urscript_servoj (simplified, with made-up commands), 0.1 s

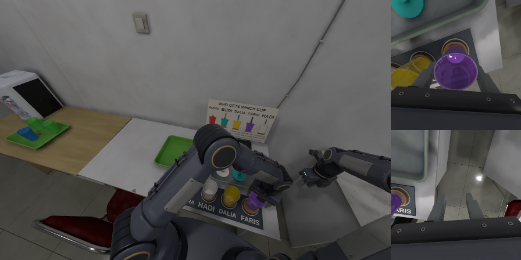R joints 23 28 -1 94 -23 52 -25, 447 -409 163, -1 0 -100, 25 -97 0, 38. L joints -50 65 7 82 -23 52 46, 339 -203 121, 0 0 -100, -42 -91 0, 75. Torso joints 526. Base. Camera 52 20 789, 69 19 -70, 27 -96 0
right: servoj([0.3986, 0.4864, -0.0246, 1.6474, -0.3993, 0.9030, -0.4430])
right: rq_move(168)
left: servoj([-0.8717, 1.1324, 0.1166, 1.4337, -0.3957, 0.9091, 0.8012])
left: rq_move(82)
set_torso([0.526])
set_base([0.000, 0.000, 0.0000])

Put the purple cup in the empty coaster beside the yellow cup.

left: servoj([-0.8714, 1.1356, 0.1152, 1.4363, -0.3968, 0.9032, 0.8021])
left: rq_move(93)
set_base([0.000, 0.000, -0.0001])
